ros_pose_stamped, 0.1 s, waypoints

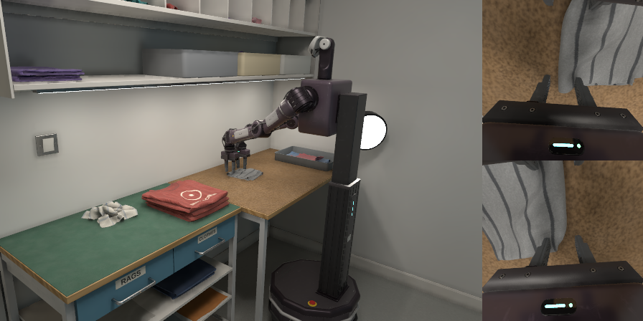R 608 -71 829, -5 0 -100, 100 -3 -5, 44. L 612 45 831, -5 1 -100, -100 3 5, 43. Base. Camera -698 1744 1517, 56 -78 -28, -80 -59 3
right_pose: {position: {x: 0.6078, y: -0.0709, z: 0.8294}, orientation: {x: -0.716, y: -0.698, z: 0.017, w: 0.020}}
right_gripper: {position: 0.0438}
left_pose: {position: {x: 0.6122, y: 0.0450, z: 0.8309}, orientation: {x: 0.698, y: -0.716, z: -0.020, w: 0.015}}
left_gripper: {position: 0.0433}
base: {forward: 0.0000, left: 0.0000, turn_left: 0.000}

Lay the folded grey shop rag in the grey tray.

right_pose: {position: {x: 0.6051, y: -0.0704, z: 0.8214}, orientation: {x: -0.716, y: -0.697, z: 0.016, w: 0.019}}
left_pose: {position: {x: 0.6122, y: 0.0450, z: 0.8209}, orientation: {x: 0.698, y: -0.716, z: -0.015, w: 0.018}}
base: {forward: 0.0007, left: 0.0000, turn_left: 0.000}
